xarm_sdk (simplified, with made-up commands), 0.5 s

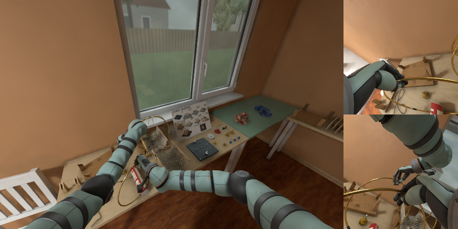R 476 186 1032, 33 59 -74, 72 35 60, 0, tips 11 50 98, 17 35 102, 4 33 102. L 598 277 1038, 12 8 -99, -10 -99 -9, 0, tips 10 -43 102, 18 -40 104, 3 -44 106. Base. Head 0 32. Camera 87 1 1580, 84 0 -54, 0 -100 0
right.set_servo_cartesian([475.5, 185.9, 1031.9, 141.0, -18.0, 129.8])
right.set_gripper_position(0)
right.move_thumb(10.9, 49.6, 98.5)
right.move_index(17.0, 34.6, 101.9)
right.move_middle(3.9, 33.0, 101.6)
left.set_servo_cartesian([597.6, 276.6, 1038.4, -174.6, -6.4, -6.6])
left.set_gripper_position(0)
left.move_thumb(9.6, -42.6, 102.3)
left.move_index(18.2, -40.0, 104.4)
left.move_middle(2.8, -44.3, 106.2)
base.move(0.0, 0.0, 0.0)
head.move(0.0, 32.0)

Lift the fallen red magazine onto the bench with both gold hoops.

right.set_servo_cartesian([475.3, 185.7, 1032.1, 141.0, -18.0, 129.8])
right.move_thumb(15.7, 60.1, 92.3)
right.move_index(16.3, 25.5, 97.4)
right.move_middle(4.5, 30.6, 100.3)
left.set_servo_cartesian([610.6, 287.1, 1036.2, -171.4, -8.2, -7.5])
left.move_thumb(9.6, -52.6, 98.3)
left.move_index(17.2, -34.6, 101.8)
left.move_middle(3.6, -37.0, 102.5)
base.move(0.2, 0.2, 0.0)
head.move(0.1, 32.1)
